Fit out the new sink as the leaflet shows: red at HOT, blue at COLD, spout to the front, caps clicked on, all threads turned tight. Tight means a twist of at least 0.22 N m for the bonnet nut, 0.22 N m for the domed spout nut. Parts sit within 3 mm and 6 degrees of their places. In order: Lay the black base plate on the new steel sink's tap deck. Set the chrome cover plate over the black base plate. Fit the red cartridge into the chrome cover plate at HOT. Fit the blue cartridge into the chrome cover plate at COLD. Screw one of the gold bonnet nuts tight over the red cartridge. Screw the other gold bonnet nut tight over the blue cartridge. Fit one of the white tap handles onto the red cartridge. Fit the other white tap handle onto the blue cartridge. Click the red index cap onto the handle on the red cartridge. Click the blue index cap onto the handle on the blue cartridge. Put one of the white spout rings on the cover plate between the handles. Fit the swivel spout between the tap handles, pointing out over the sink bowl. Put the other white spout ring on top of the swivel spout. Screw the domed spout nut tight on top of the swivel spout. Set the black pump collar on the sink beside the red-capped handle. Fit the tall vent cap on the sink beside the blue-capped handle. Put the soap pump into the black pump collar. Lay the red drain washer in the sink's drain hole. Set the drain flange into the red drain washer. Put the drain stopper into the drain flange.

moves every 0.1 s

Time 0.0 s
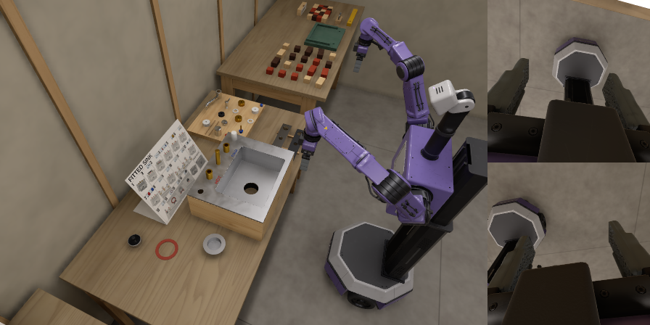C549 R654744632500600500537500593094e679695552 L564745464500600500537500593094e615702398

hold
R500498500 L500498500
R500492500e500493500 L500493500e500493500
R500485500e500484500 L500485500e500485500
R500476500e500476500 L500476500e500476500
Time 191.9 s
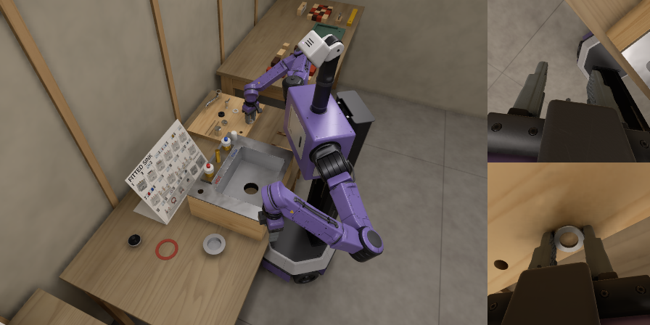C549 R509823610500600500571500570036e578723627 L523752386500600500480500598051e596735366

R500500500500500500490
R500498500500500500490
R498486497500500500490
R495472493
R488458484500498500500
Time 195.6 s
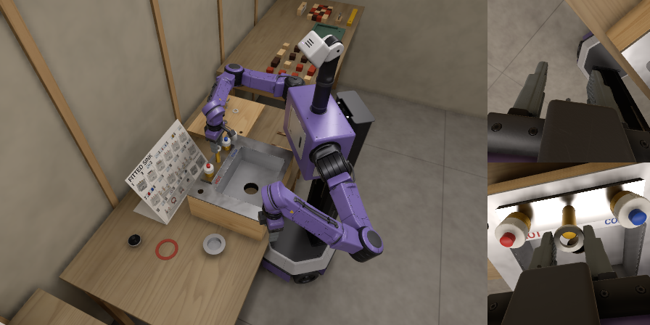C549 R469763496500600500540500592036e487720577 L523752386500600500480500598051e596735366

hold
R500502501
R500504501
R500506501
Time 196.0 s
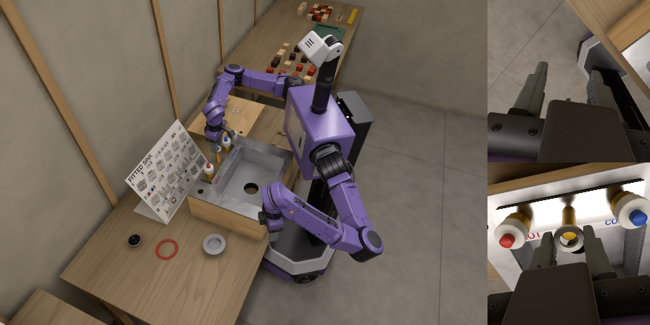C549 R469763497500600500540500592036e487721578 L523752386500600500480500598051e596735366

R500506500
R500506500
R500506500
R500507500
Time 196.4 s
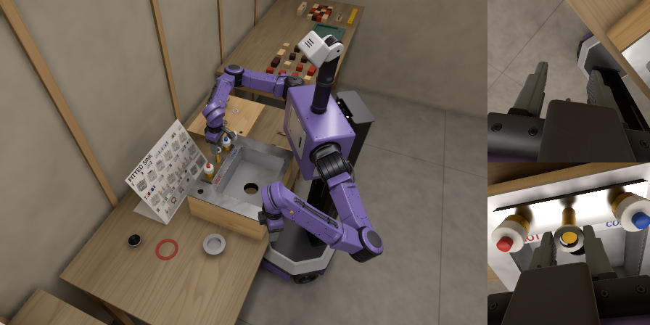C549 R469765497500600500540500592036e487722578 L523752386500600500480500598051e596735366

R500508500
R500515500
R500523500
R500530500
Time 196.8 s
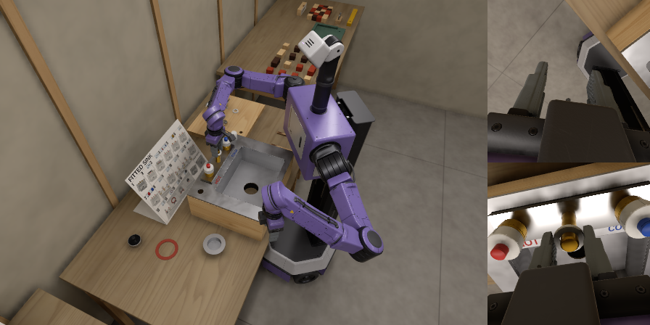C549 R469771497500600500540500592036e487724578 L523752386500600500480500598051e596735366

R500532500
R500533500
R500531500500499501500
R500524500e501515501
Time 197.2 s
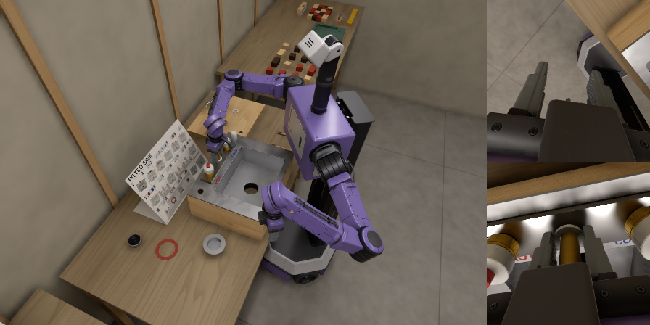C549 R469781497500600500540500592036e487729578 L523752386500600500480500598051e596735366

R500515500
R500508500
hold
hold
hold
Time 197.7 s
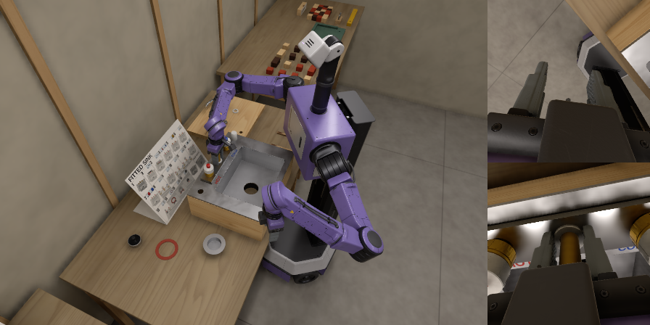C549 R469783497500600500539500592036e487732578 L523752386500600500480500598051e596735366

R500501500500500500516
hold
hold
hold
R500498501
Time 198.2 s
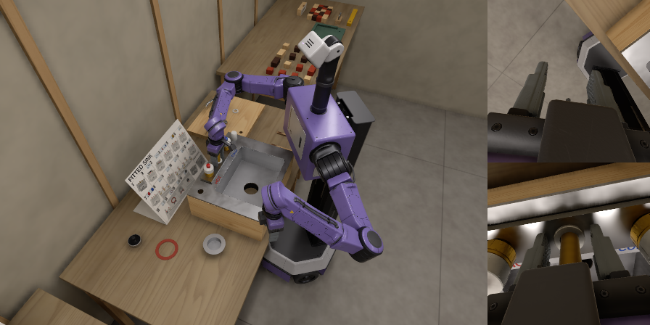C549 R469784497500600500539500592052e487732578 L523752386500600500480500598051e596735366

R500485501
R500468501
R500448502500501500500
R500437506500502500500
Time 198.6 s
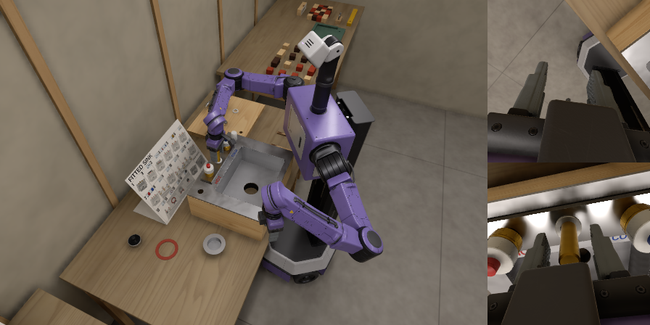C549 R469773497499600500540500592052e487727579 L523752386500600500480500598051e596735366

R500438512500504500500
R500447520500505499500e506474512
R499466529500508499500e509487521
R498484538500510499500
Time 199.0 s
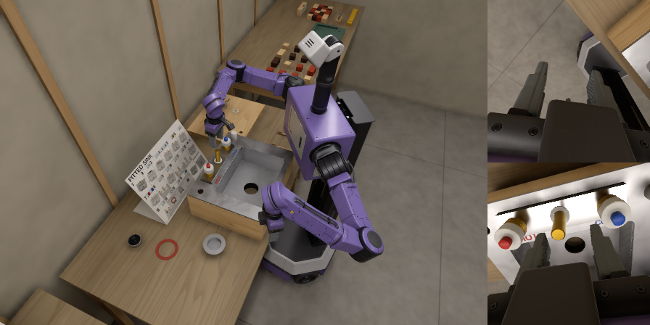C549 R469757503500600500545500589052e489718582 L523752386500600500480500598051e596735366

R497501550500513500500
R497510561500515500500
R497515568501517500500
R497517571501519500500
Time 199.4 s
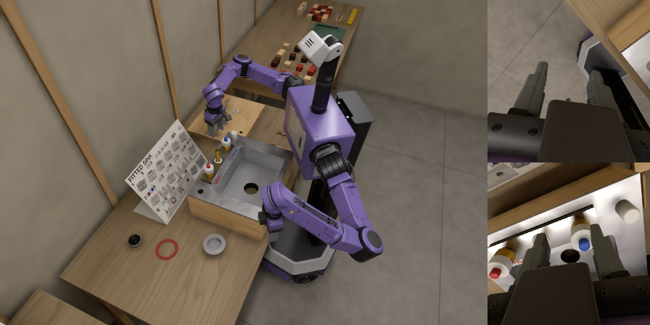C549 R468760522500600500559501580052e496720597 L523752386500600500480500598051e596735366

R497518572501519500500
R496518572501519500500e545513548
R496518573500519500500
R496518573500519499500
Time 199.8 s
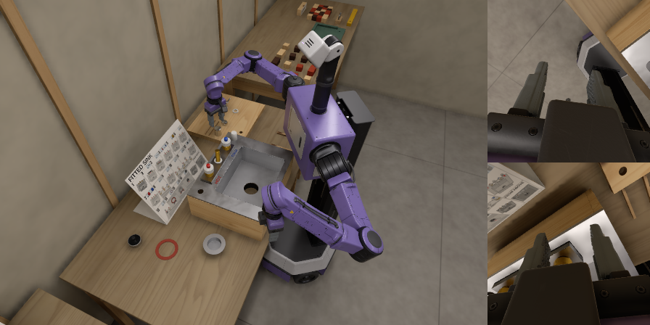C549 R466766545499600500575501566052e510724613 L523752386500600500480500598051e596735366

R496518573501519499500
R497518573501519500500
R497518572501519500500
R497518572501519500500
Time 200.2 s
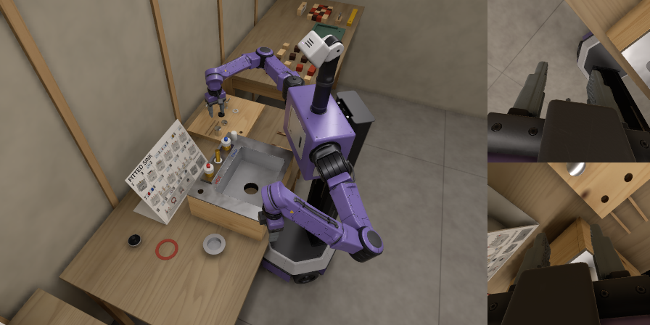C549 R464771568500600500587500549052e525725623 L523752386500600500480500598051e596735366

R497518572501519500500
R496518573500519500500
R496517573500519500500
R496517573500519500500
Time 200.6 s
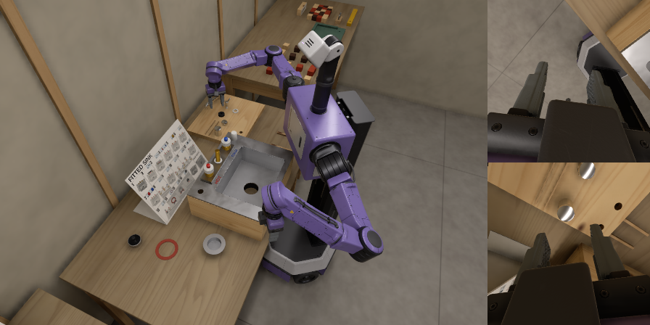C549 R463777592500600500596500529052e537725628 L523752386500600500480500598051e596735366

R497517572501519500500
R497518572501519500500
R497518572501519500500
R496518573501519500500
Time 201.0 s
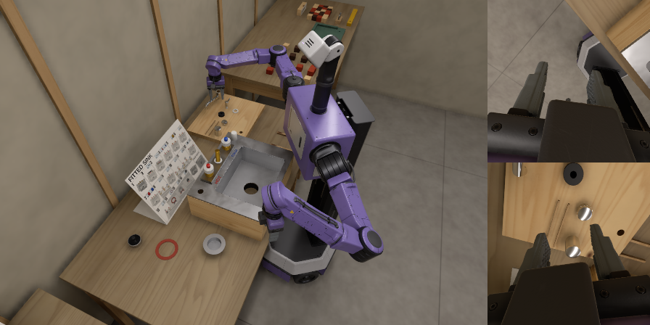C549 R461783615500600500600500509052e543726629 L523752386500600500480500598051e596735366

R496517573501519501500
R496517572501519501500
R496517572501519501500
R496517572501519500500
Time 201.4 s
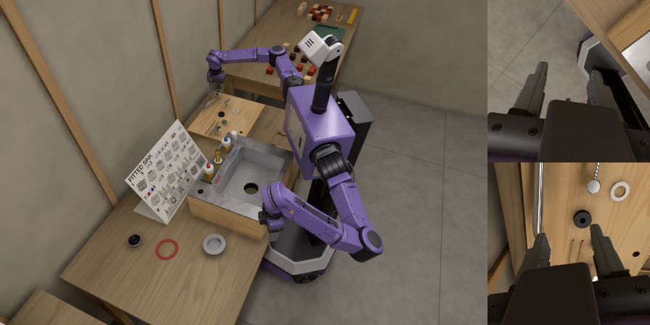C549 R460788635500600500599500490052e544726629 L523752386500600500480500598051e596735366

R495517572500519500500
R495518570500518500500
R496522563501516501500
R496527553501513501500
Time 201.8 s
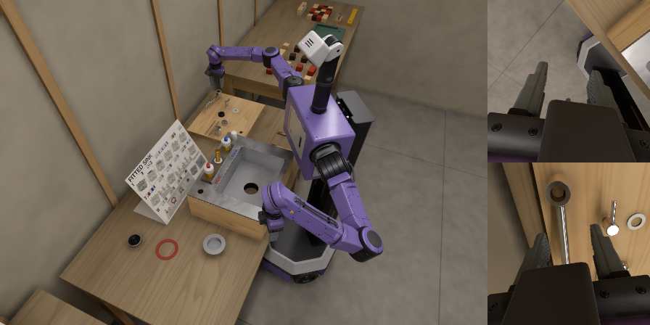C549 R458795660500600499595499468052e535727627 L523752386500600500480500598051e596735366

R497531537502510501500
R498532523
R498524510
hold
